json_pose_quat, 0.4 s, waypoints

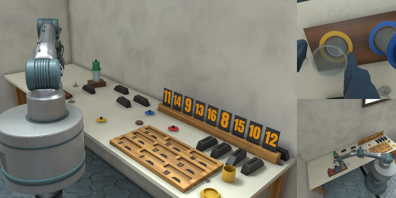R 315 681 82, 0 0 -100, 35 94 0, 70. Base. Camera -304 -1155 740, 55 75 -37, 81 -58 3
{"arm": {"position": [0.315, 0.681, 0.082], "rotation": [0.000, 0.175, 0.985, 0.002], "gripper": 0.070}, "base": [0.000, 0.000, 0.000]}

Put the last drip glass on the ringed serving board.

{"arm": {"position": [0.317, 0.685, 0.097], "rotation": [0.000, 0.175, 0.984, 0.001], "gripper": 0.074}}
